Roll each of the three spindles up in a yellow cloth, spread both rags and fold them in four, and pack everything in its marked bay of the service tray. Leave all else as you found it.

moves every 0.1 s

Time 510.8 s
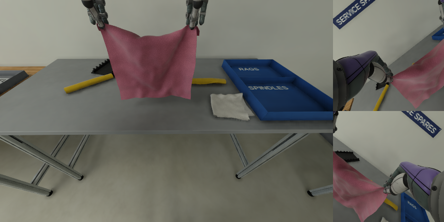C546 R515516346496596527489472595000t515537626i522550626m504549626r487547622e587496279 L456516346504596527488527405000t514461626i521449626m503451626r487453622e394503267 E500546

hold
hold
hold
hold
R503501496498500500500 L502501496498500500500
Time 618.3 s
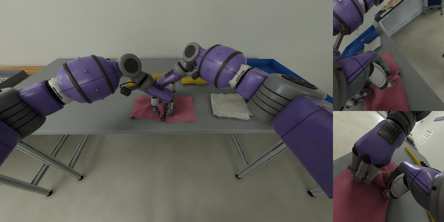C546 R497592357497600500400497500012t515530625i521558626m504556626r487560621e560544298 L495592334501600500400501500018t515473625i521438625m504441625r487440622e415547289 E500546

Rt500507499i500493499m500493499r500495500 Lt500494500i500505500m500505500r500505500
Rt500507499i500494499m500494499r500495500 Lt501493500i500505500m500505500r500505500
Rm501494500r500495500 Lt501493500i500506500m500505500r500505500
Rt500507500i500495499r500495500 Lt501492500i500506500m500506500r500506500
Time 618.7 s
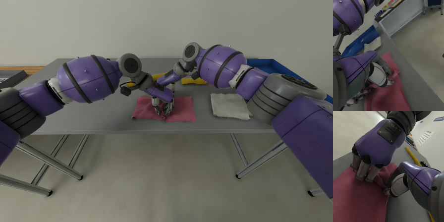C546 R497592357497600500400497500001t515535625i521552626m503550626r487554622e560544298 L495592334502600500400502500009t514469625i521443626m504445626r487446622e415547290 E500546

Rt501506499i500497499m501498499r500494500 Lt501496499i500507499m500506499r500506500
Rt501512497i499494498m500496498 Li500508498m500502499
R501502501t501514495i499492497m500494497 Lt501489497i500506498m500503498
Ri499491497 Lt502484496i500507497m500503498
